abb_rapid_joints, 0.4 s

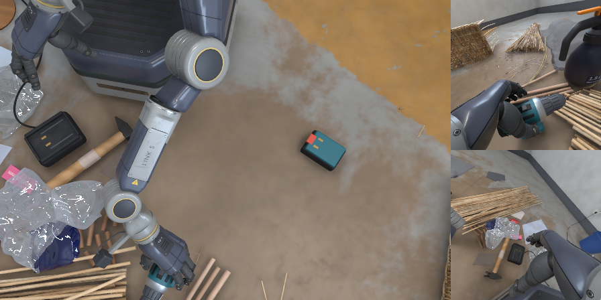R joints -93 45 48 109 -77 -111 56, 351 -3 407, 4 11 -99, 63 -77 -6, 96, tips 15 -12 123, 21 106 124, 4 106 125, -13 107 122, -28 104 102. L joints 2 48 -51 24 -11 -54 127, 685 215 127, 41 -11 -91, -28 -96 0, 74, tips 16 -5 125, 21 -94 126, 4 -96 125, -12 -94 121, -27 -92 108. Torso joints 9. Camera 624 348 1038, -27 -5 -96, -19 98 0
T_ROB_R: MoveAbsJ [-93.3,44.6,48.3,108.7,-77.5,-111.4,55.7], vmax, fine, tool0;
T_ROB_R: g_MoveTo 96.0;
T_ROB_R: Set_thumb [14.9,-12.0,123.1];
T_ROB_R: Set_index [21.1,105.6,124.2];
T_ROB_R: Set_middle [3.9,106.3,125.3];
T_ROB_R: Set_ring [-12.6,106.7,121.6];
T_ROB_R: Set_little [-28.2,104.4,102.2];
T_ROB_L: MoveAbsJ [2.0,48.0,-50.7,24.2,-10.6,-54.1,127.4], vmax, fine, tool0;
T_ROB_L: g_MoveTo 74.2;
T_ROB_L: Set_thumb [15.5,-5.5,125.1];
T_ROB_L: Set_index [20.9,-93.6,126.1];
T_ROB_L: Set_middle [4.1,-95.7,125.2];
T_ROB_L: Set_ring [-12.3,-94.4,121.5];
T_ROB_L: Set_little [-26.7,-91.6,108.2];
Set_torso [9.3];

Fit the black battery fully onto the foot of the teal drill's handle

T_ROB_L: MoveAbsJ [-2.6,50.3,-50.0,14.4,-10.4,-48.8,130.4], vmax, fine, tool0;
T_ROB_L: g_MoveTo 75.0;
T_ROB_L: Set_thumb [15.3,-1.0,124.6];
T_ROB_L: Set_index [20.9,-91.8,125.7];
T_ROB_L: Set_middle [4.1,-91.9,125.1];
T_ROB_L: Set_ring [-12.3,-93.0,121.4];
T_ROB_L: Set_little [-27.7,-94.3,107.0];
